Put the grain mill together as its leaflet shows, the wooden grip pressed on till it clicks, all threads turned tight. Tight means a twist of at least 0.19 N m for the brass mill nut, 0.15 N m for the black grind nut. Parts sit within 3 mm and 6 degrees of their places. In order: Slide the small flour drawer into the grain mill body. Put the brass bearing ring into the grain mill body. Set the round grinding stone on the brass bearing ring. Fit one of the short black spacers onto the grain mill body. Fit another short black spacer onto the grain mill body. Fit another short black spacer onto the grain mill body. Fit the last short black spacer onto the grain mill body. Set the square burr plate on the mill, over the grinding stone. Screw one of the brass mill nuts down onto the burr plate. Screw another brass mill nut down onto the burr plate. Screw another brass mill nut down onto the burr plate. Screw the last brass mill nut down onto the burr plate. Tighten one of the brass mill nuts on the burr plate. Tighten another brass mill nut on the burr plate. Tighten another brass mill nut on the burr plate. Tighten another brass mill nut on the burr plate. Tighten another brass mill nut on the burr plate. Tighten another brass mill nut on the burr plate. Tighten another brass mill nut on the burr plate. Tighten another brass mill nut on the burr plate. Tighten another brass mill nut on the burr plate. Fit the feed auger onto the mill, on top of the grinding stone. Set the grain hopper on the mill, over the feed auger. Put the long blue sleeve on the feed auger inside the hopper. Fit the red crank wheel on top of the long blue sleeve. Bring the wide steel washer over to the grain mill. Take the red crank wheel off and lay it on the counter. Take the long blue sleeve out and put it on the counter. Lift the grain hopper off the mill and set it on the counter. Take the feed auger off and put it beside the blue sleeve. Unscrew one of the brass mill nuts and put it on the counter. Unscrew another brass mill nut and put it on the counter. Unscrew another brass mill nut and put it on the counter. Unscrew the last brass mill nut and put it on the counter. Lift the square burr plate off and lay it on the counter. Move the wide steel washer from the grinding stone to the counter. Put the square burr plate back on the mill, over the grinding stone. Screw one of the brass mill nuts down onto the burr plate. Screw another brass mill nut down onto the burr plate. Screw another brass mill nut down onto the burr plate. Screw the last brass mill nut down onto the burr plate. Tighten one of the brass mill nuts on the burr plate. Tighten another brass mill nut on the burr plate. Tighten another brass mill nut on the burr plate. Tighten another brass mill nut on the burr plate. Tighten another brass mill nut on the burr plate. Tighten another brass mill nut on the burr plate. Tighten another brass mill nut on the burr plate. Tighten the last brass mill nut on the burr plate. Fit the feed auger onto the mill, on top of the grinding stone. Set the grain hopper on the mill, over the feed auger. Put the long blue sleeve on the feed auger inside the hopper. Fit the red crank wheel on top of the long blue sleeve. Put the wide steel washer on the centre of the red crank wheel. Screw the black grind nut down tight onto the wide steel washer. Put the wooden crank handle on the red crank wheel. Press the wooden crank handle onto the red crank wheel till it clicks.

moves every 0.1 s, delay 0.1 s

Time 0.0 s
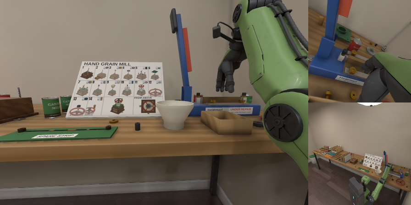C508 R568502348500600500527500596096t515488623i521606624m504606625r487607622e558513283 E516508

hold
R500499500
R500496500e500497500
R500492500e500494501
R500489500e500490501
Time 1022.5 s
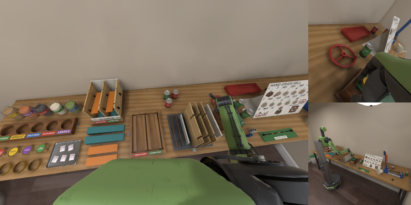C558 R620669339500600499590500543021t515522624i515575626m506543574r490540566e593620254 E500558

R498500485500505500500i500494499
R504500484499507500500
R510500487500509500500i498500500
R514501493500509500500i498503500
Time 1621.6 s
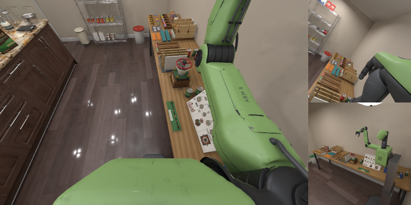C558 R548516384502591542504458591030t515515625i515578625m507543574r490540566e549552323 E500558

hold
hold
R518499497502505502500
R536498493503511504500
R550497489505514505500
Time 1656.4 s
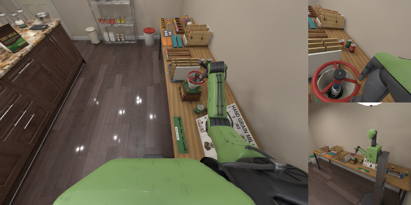C558 R589632383486597521575497566025t515519624i515574625m506544574r490540566e575613287 E500558

Rt500505500i500495500
Rt500505500
Rt500505500i500496500
Rt500504500i500495500m500500501
Rt500504500
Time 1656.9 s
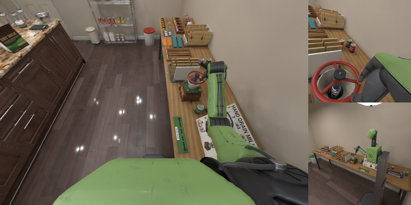C558 R589632383486597521575497566017t515525624i515570625m506544574r490540566e575613287 E500558

Rt500504500i500495500
Rt500504500i500495500
Rt500504500i500495500
Rt500504500i500495500
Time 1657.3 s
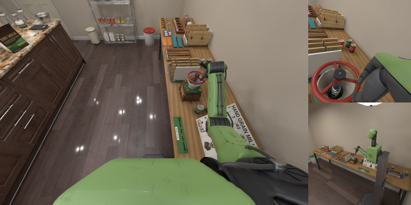C558 R589632383485597521575497566009t515530624i515564625m506544574r490540566e575613287 E500558

Rt499504500i500495500
Rt500504500i501495500
Rt500505500i501495500
Rt500505500i501495500
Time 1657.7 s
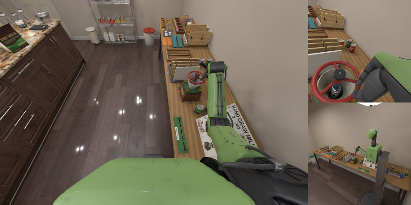C558 R589632383485597521575497566001t515534625i516558626m506544574r490540566e575613287 E500558

Rt500505500i500495500
Rt500505500i500495500
Rt500505500
Rt500505498i501494498m500500499
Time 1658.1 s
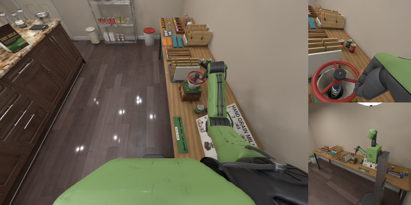C558 R589632383485597521575497566000t515540625i516553626m506544574r490540566e575613287 E500558

Rt501509497i502491497m500500497r500500497
Rt500505498i501495498
Rt500504499i499500500r500500498
Rt500504499i499501500m500500501r500500501
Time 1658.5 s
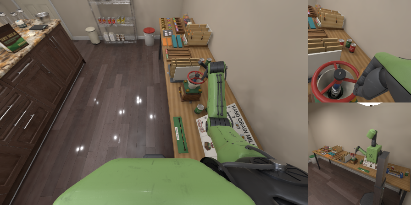C558 R589632383485597521575497566000t515539625i517550625m506544572r490540563e575613287 E500558

Rt500504499i500501500r500500502
R498500500500499500500t500506498i500498499m500500501r500500501
R493500499500498500500t500504499i500501500
R490500499500497500500t500503499
R492500499m500500501r500500501
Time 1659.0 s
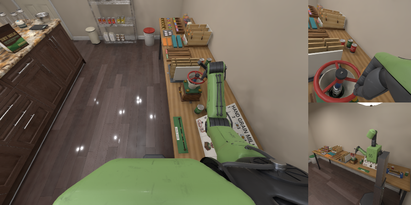C558 R587632383485597520574497567000t515539625i517550625m506544573r490540565e574614287 E500558

hold
hold
hold
hold
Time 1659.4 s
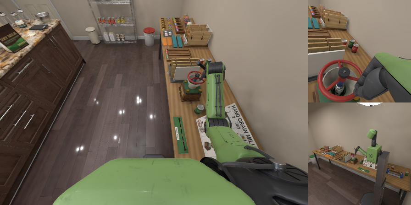C558 R586632383485597520573497568000t515539625i517550625m506544574r490540566e573614287 E500558

R500499500
hold
hold
R497500499500499500500
R494500499500498500500
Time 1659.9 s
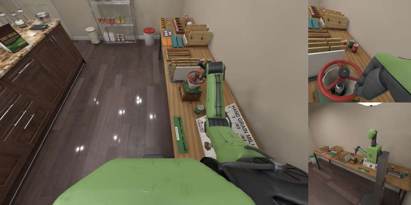C558 R586632383485597520573497568000t515539625i517550625m506544574r490540566e573614287 E500558

R492500499500498500500
R492500499500498500500
R494500499
R497500500500499500500
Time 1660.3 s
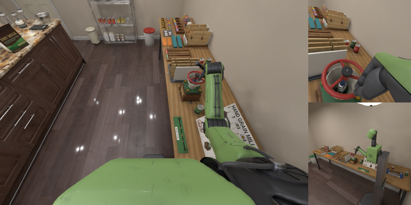C558 R584632382485597520571497570000t515539625i517550625m506544574r490540566e572615287 E500558

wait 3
Ri500502500
Rt500503499
hold
R499500500
R497500500
R495500499500499500500t500504499i500501500
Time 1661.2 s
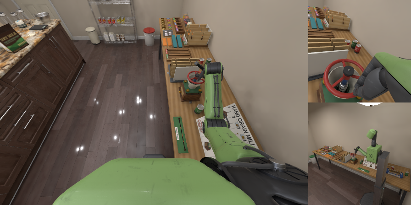C558 R583632382484597520571497571000t515538625i517550625m506544574r490540566e571615287 E500558

R495500499
hold
Rt500503499
Ri500502500
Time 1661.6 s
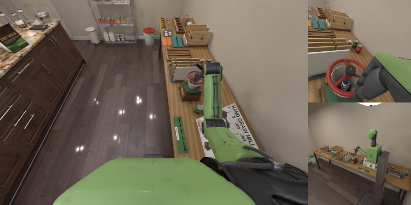C558 R581632382484597520570497571000t515538625i517550625m506544574r490540566e571616286 E500558

hold
Rt500504499i500501500
hold
hold
hold
Rt500503499i500502500
hold
hold
hold
Rt500504499i500501500
hold
hold
Rt500503499
Ri500502500
hold
Rt500504499
Ri500501500
Rm500500499r500500499
hold
Rt500503499
Ri499502500
Ri500502500
hold
Rt500504499
hold
hold
hold
Rt500503499
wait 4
Rt500504499
hold
hold
Rt500503499
hold
hold
hold
Rt500504499
hold
hold
hold
Rt500503499
hold
hold
hold
Rt500504499
hold
hold
Rt500503499
hold
hold
hold
Ri500501500
hold
hold
Rt500504499
hold
R500497499t500501499i500504500
R502491497500501500500t500491500i498514502
R504485496500502500500t500480500i497526501m500500501r500500501
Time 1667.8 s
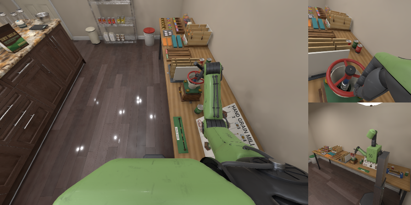C558 R581631382484597519570497571000t514538624i518550625m506544573r490540565e571616286 E500558

R506483496500503500500t500478500i497527500
R509484498500504500500
R514488501500505500500t500494499m500500501r500500501
R517493504500505500500i500502500
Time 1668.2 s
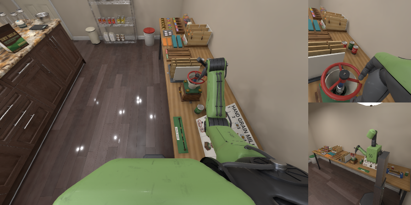C558 R585625381485597521574497568029t514516624i515577626m506544574r490540566e573614288 E500558

R518497506500505500500
R518499507500504500500i500499500
R519500507500504500500t501500501
R519500507500504500500
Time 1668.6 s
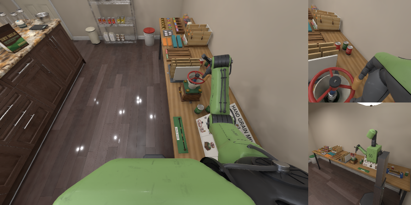C558 R592624383486597521578497562030t514516624i515578626m506544574r490540566e576610290 E500558

R518500507500504500500
R517499507t500501500i500498500
R515500505500502499500
R510500503500502500500
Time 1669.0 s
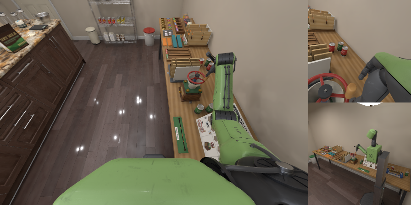C558 R599624387488597522581497559029t515517625i515577626m506544574r490540566e579607293 E500558

hold
hold
hold
hold
R497509505500497500500
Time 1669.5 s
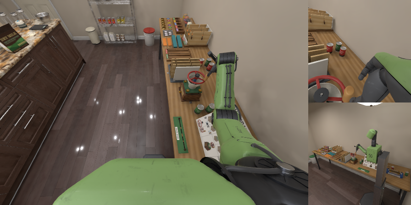C558 R601624387488597522582497557028t515517624i515576626m506544574r490540566e579605293 E500558

R494517510500495500500
R494521508
R497518504501498500500
R499512500
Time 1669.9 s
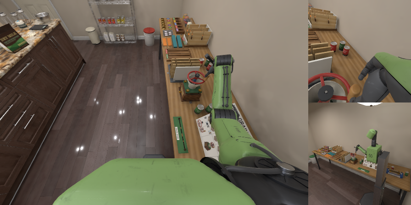C558 R599629390487597521579497561028t515517624i515576626m506544574r490540566e577606294 E500558

R500504499
hold
hold
hold
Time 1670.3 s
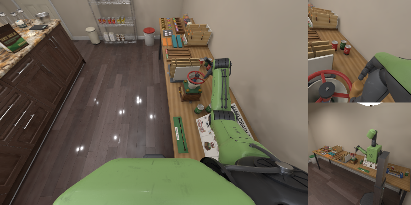C558 R599632390487597522579497562028t515517624i515576626m506544574r490540566e577607293 E500558

hold
hold
R500499500
R500499500
hold
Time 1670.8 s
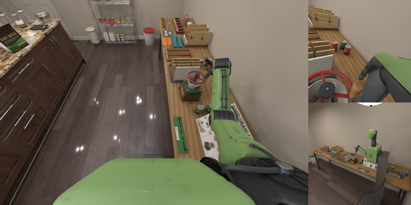C558 R599632390487597522579497561028t515517624i515576626m506544574r490540566e577607293 E500558

hold
Rt500505500i500493500
hold
Rt500505500i500493499
Rt500504500i500493499
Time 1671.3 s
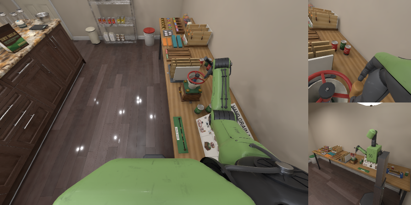C558 R599632390487597522579497561021t515521624i515571626m506544574r490540566e577607293 E500558

Rt500504500i500494500
Rt500504500
Rt500505500i500495500
Rt500502499i500497499
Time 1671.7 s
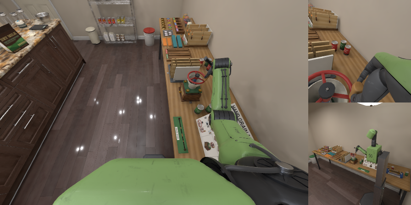C558 R599632390487597522579497561014t515525625i515565626m506544574r490540566e577607293 E500558

Rt500506499i500493498m500500499r500500499
Rt501510498i502489497m500500497r500500497
Rt501511498
Rt501511497i502489497m500500497r500500497
Rm500500497r500500497
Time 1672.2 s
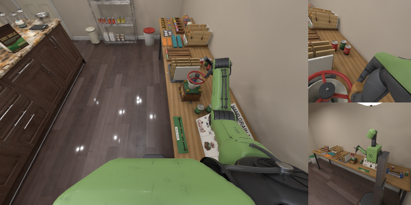C558 R599632390487597522579497561013t515526624i516564626m506544571r490540563e577607293 E500558

Rm500500497
Rm500500497r500500497
R500499500
R500497500m500500497r500501497
R500496500
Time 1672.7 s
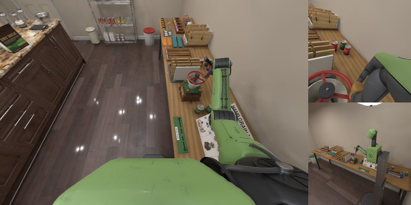C558 R599632390487597522579497561013t515526624i516564626m506544567r490541559e577607293 E500558

Rm500500497r500501498
R500497499500500500500
R500498499m500501497r500501498
hold
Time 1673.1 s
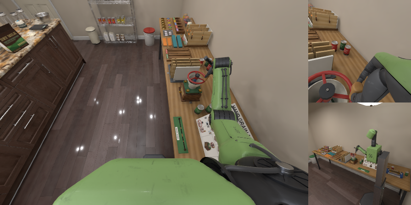C558 R599631390487597522579497561013t516526624i516563625m506544564r490542557e577607293 E500558

hold
R497501496
R494503492
R491503490
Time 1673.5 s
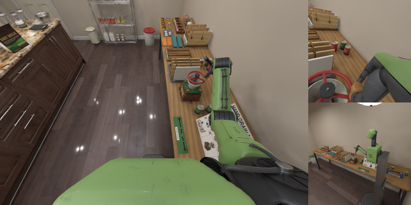C558 R598632388487597522579497561013t516526624i516563625m506545563r490543556e577608291 E500558

R488502490499499500500
R485500491499498500500
R484501492500497500500
R483501495500497500500t498509498r500501500
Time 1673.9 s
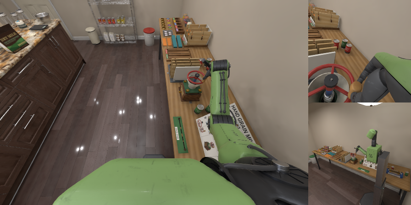C558 R594632385487597521578497563012t517527624i515563625m506545562r490543556e576611290 E500558

R483502497500496500500
R483502499500496500500
R484502500500496500500
hold
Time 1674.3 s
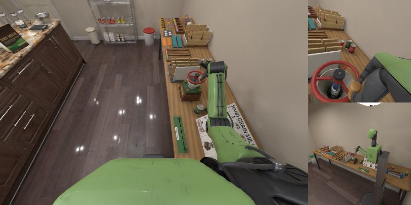C558 R588632383486597521574496567012t516527624i515562625m506545562r490543556e574614287 E500558

R495502502
hold
hold
R500500502
R501499500500501500500
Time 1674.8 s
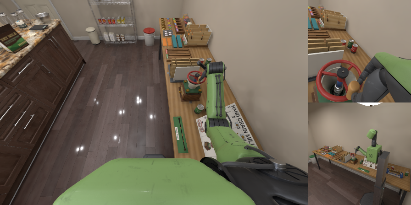C558 R587632383485597521574497568011t515527624i516561625m506545562r490543556e574614287 E500558

R502499500
R503499500500502500500
R502499500t502509498
Rt502509498
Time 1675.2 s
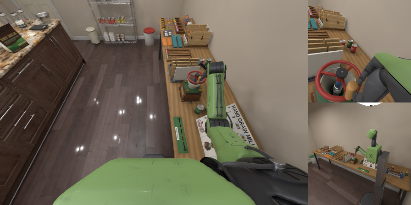C558 R588631382485597521575497566007t514529623i516558624m506545562r490543556e574614287 E500558

hold
Rt502503500i499501501m500500501
Rt502502500r500499501
Rt501501500i500499500r500500501
Rt500499500i500500499m500500499r500501500
Rt500498500i500501499m500500499r500501499
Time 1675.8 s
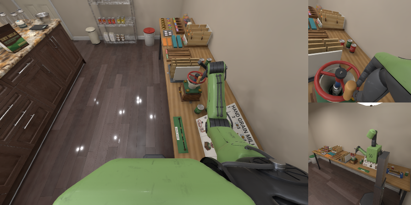C558 R588631382485597521575497566003t514532623i516556624m506545563r490543556e574614287 E500558

Rt500497500i500504500
Rt501496500i500505501
Rt502488501i500514502m500498503r500498504
Rt502486501i499514502m500499507r500497506
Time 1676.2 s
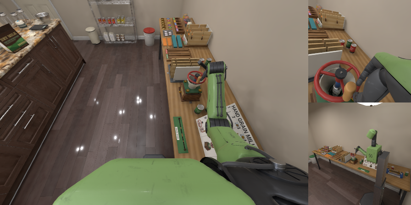C558 R588631382485597521575497566010t513527623i516560624m506545562r490544555e574614287 E500558

Rt502488501i499512501r500499506
Rt501498500i499506500m500500506r500499506
R500500500499500500500t500502500m500500506r500499505
Ri500502500
